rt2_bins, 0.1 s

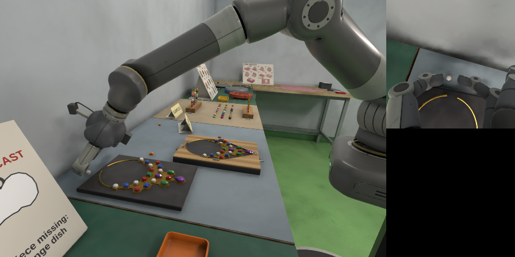R 742 457 834, 50 20 -84, 52 -85 10, 28, tips 0 -27 158, 30 125 157, 0 25 160, -30 125 157. Base. Camera 217 747 1134, 50 -80 -33, -84 -54 5

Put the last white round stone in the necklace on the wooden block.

0 128 128 124 128 128 128 223 128 129 128 128 128 128 128 128 128 128 128 128 128 128 128
